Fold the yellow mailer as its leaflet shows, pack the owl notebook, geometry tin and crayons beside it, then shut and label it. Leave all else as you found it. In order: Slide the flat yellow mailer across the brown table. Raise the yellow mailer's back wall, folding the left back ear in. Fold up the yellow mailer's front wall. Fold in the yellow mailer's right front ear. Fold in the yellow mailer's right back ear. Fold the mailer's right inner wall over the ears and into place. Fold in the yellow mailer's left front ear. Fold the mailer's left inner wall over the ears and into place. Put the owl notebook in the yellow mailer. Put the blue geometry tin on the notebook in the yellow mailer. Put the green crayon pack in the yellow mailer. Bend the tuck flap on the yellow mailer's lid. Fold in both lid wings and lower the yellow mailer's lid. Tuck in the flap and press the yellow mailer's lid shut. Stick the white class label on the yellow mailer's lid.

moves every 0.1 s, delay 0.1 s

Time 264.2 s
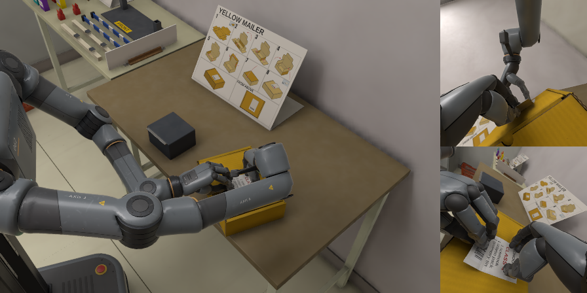C546 R521728444500600500486500599034t517521623i526571624m506572624r485572621e458673372 L503727435574561527442579479000t517460623i524448625m506447624r487450621e401716491

Rt500507499i500497500m500499500
Rt500509499i500496500m500498500 L501500500t501492497i500506498m500503499
L502497500t500497499i500502499m500501499r500501500
Rm500498500 L503494501t500501500i500499500m500499500r500499500
Rt501502500i500499500 L502495501t500501500i500498500m500498500r500498500
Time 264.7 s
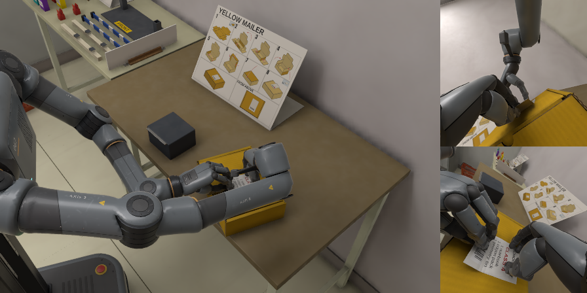C546 R521728444500600501486499599027t517526623i526570625m506570624r485572621e458673372 L504726435574562527442579479000t517461623i524448625m506447624r487450621e402716491

Rt501500500m500501500 Lt500502500i500497500m500497500r500497500
Rt500499500 Lt500502500i500497500m500497500r500497500
Rt500498500i500501500 Lt500505500i501493500m500494500r499493500
Lt500508499i501491500m500493500r499492500
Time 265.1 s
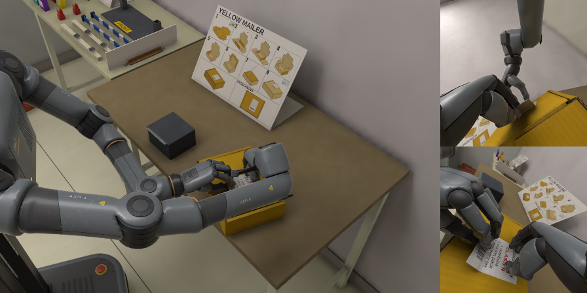C546 R521728444500600501486499599027t517526623i526570624m506571624r485572621e458673372 L504725436574562527442579479004t517464624i524445625m506443624r487447621e402715491

Rt500497501 L501500500t499509499r499491500
Lt499507499
L499500499i500499500
L491499496t499503500
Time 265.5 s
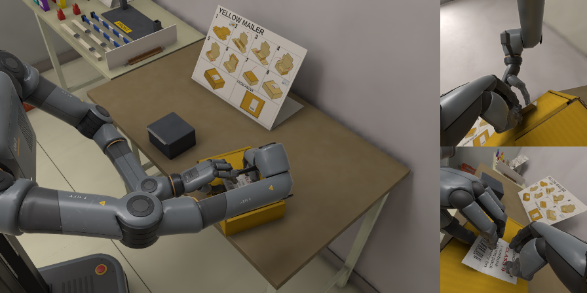C546 R521728444500600501486499599027t517526623i526570624m506571624r485572621e458673372 L504725436574561527442579479019t517472623i525436625m506437624r486437621e402715491

L481499492r500499500
L475498490
L472497491t499502501
L473497496500501501500
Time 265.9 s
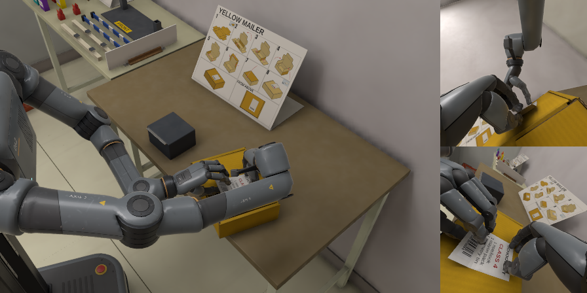C546 R521728444500600500486500599029t519525623i526570624m506571624r485572621e458673372 L498725434574561527443579479020t517473623i525436625m506437624r486436621e399717492

L475496503500503502500t499500501
Rt498496500i500501500m500501500 L480495519500507504500t499499500e485500534
R501505499t497496500 L486494534500510506500t499498500e481494550
R501498498t497495500i500502500 L488492546499513507500t499497500e473487561
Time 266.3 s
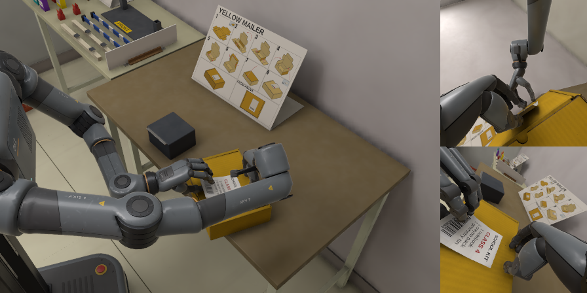C546 R521729444500600500486500599029t518525623i526571624m506571624r485572621e458673372 L486722438574564521438577483021t516474624i525436625m506437624r486436621e391719506

R499491496t497495501 L486491551499516507500t500497500e465478567
R494489496t499498500 L484489552499516507500e461468566
R488492494t501500500i500500501 L483488551499516507500e460459560
R476497490t501501500i500499500 L486490543499513507500
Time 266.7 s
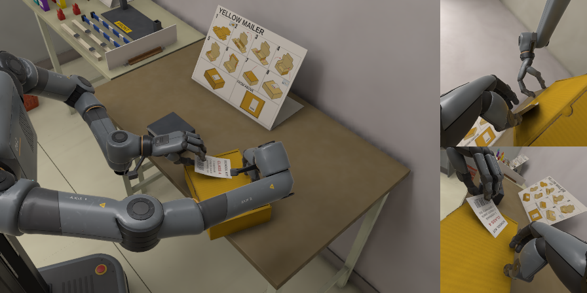C546 R520726443500600500486500599035t516520624i526572624m506572624r485572621e458671368 L481719457570572505429570496018t516472624i525436625m506437624r486436621e379710528

R467499487t501501500 L491493532500510505500t501499499
R469500487500500500500 L496497516500505502500
R477501491 L499499505500501501500
R487505495 Lt501501500
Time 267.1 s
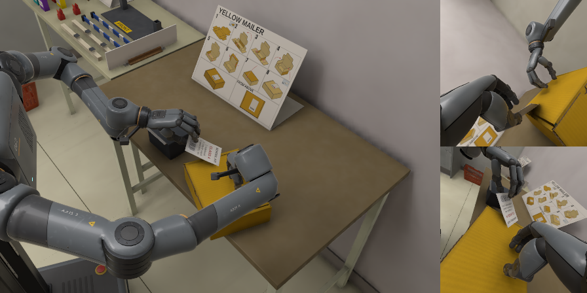C546 R506725438500600500486500599034t517521623i526571624m506572624r485572621e454670350 L476716471564576494424564507017t517470623i525436625m506437624r486436621e367696543

R494509498
R497511499
R499511500
R499507500
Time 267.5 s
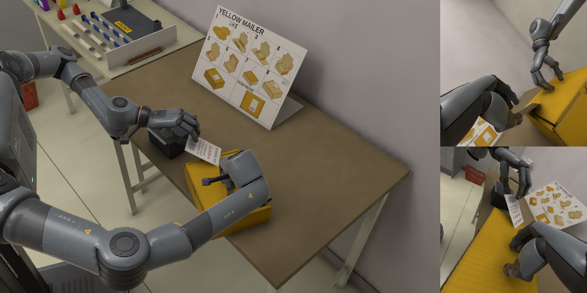C546 R504728437500600500486500599034t517521623i526571624m506572624r485572621e454671349 L477716471564577494423564507018t517471623i525436625m506437624r486436621e367696543

Rt500503500
R500508499t501507499i500497500m500499500
Rt501509499i500496500m500498500 Lt499501501
hold
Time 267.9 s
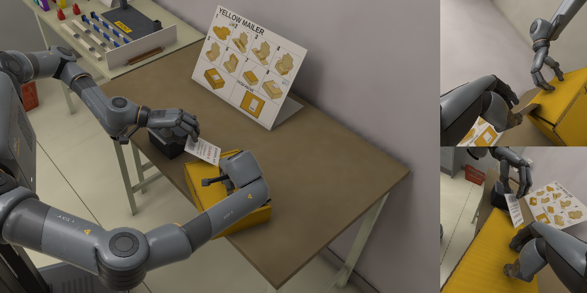C546 R504728437500600500486500599032t516522623i526571624m506572624r485572621e454671349 L476716471564577494424564507018t517471623i525436625m506437624r486436621e367696543

R500507499
Rt500501500i500499500
Rt500498500 L502500499
Rt500497501i500501500m500501500
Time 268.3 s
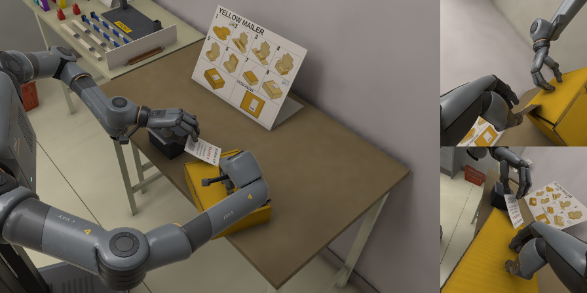C546 R503728437500600501486499599024t517529622i526569624m506570624r485572621e454671349 L476716471564577494424564507019t517472624i525436625m506437624r486436621e367696543

Rt500496501
Rt500496501
Rt500495501i500501500 Lt500499499
R500500498t500494501i500503500m500502500r500501500 L501497506t500505499i500495500m500494500r500495500
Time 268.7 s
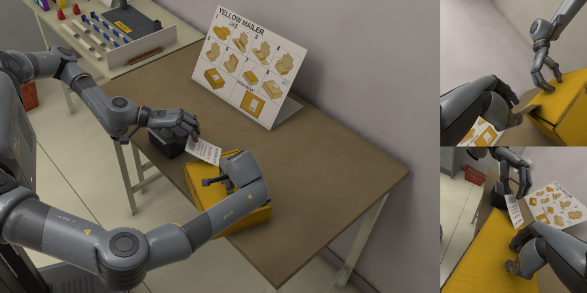C546 R503728437500600501486499599025t517529622i526569624m506571624r485572621e454671349 L477716471564577494424564507019t517472624i525436625m506437624r486436621e367696543

R501488497t500488501i501508501m500507500r499506500 L501490515t500513499i501489500m500489500r499489500
R503478494501501500500t500483501i501514501m500513501r499512500 L500486520t500520499i501485500m500485500r499486500
R506476487502502500500t500484500i501514500m500513500r499512500 L498486520t501526498i502483500m500484500r499484500e490479511
R510480476504503500500i501509500 L498490514t501523498i501487500m500487500r499487500
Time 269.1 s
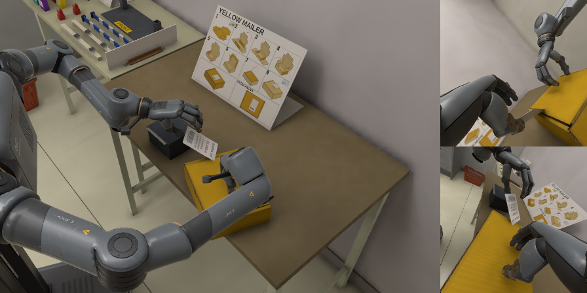C546 R505721434500600501488499599053t517512624i527582625m506583625r484583621e453668346 L477711479564577494423564507053t517491623i526421625m506422624r485422621e363689547

R516482464506505500500 L500495506t501516498
R520483456507506501500m500501500 Lt500508499
R521483453507506501500r500501500 Lt500501500
R519484458507505500500 Lt500497501
